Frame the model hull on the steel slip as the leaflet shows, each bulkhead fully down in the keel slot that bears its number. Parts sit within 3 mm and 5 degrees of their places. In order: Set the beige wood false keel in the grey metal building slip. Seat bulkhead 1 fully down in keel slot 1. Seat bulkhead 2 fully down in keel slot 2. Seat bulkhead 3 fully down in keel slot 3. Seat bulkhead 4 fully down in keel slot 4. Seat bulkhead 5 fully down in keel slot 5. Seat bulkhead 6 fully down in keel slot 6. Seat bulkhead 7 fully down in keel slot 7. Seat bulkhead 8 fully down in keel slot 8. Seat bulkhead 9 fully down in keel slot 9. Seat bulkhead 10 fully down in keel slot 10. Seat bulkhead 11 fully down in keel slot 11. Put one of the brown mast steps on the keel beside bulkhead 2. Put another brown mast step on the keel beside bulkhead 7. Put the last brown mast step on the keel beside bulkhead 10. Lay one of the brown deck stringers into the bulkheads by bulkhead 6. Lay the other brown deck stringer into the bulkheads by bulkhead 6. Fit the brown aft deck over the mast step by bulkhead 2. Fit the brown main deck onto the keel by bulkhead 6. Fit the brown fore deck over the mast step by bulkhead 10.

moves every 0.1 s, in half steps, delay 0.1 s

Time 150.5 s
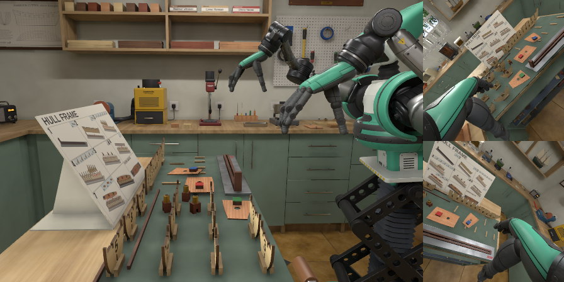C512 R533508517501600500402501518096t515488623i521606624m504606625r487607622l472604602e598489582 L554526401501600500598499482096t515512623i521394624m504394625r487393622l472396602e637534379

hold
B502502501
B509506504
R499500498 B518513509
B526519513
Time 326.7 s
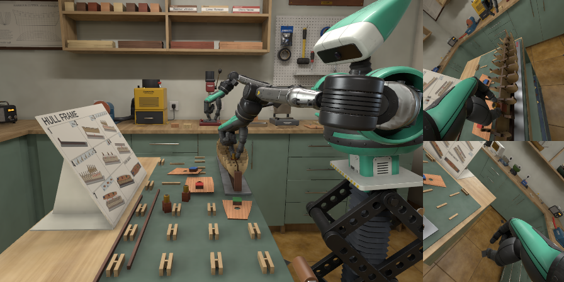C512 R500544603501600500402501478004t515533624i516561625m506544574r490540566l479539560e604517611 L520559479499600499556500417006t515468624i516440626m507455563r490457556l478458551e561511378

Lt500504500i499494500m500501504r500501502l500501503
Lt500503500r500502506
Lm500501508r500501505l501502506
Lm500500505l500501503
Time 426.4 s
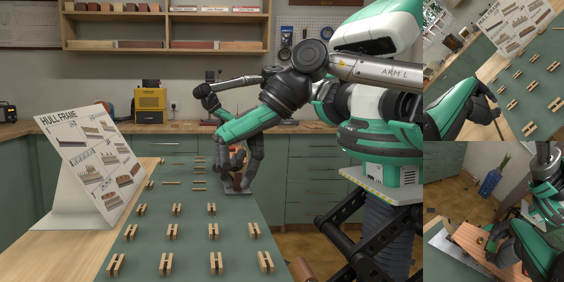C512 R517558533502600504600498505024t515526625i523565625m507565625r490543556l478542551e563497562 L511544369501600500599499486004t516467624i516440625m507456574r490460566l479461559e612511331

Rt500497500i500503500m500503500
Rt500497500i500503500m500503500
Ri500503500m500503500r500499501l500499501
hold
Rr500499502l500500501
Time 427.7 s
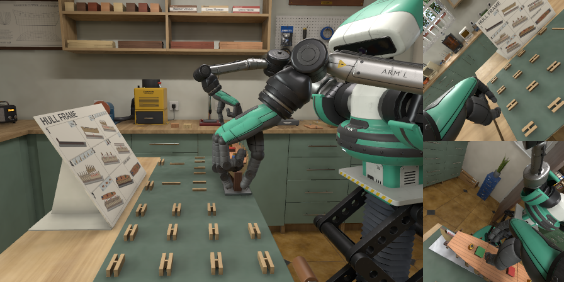C512 R517540533502600504600498505030t515524624i523569625m506570625r490540564l479538558e566482557 L511544369501600500599499486004t516467624i516440625m507456574r490460566l479461559e612512331

R500482500r500500502
hold
Rl500501501
hold
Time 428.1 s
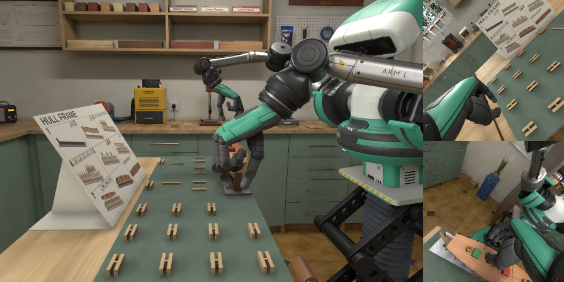C512 R517536533502600504600498505030t515524624i523569625m506570625r490540566l479538559e567476554 L511544369501600500599499486004t516467624i516440625m507456574r490460566l479461559e612511331

R502498499
hold
hold
hold
hold
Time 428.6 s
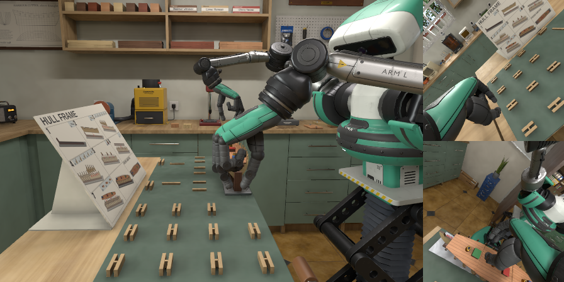C512 R517536533502600504600498505030t515524624i523569625m506570625r490540566l479539560e567476554 L511544369501600500599499486004t516467624i516440625m507456574r490460566l479461559e612511331

hold
hold
hold
hold
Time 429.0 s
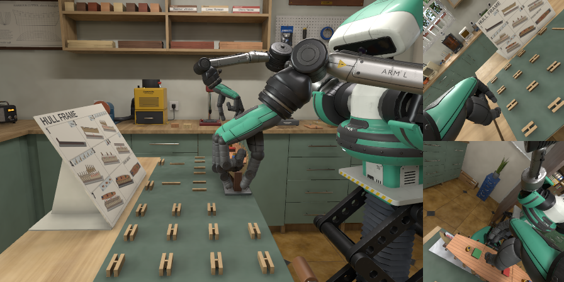C512 R517536533502600504600498505030t515524624i523569625m506570625r490540566l479539560e567476554 L511544369501600500599499486004t516467624i516440625m507456574r490460566l479461559e612511331

hold
hold
hold
hold
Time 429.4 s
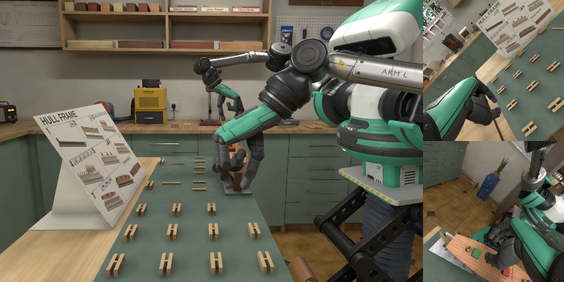C512 R517536533502600504600498505030t515524624i523569625m506570625r490540566l479539560e567476554 L511544369501600500599499486004t515467624i516440625m507456574r490460566l479461559e612511331

done
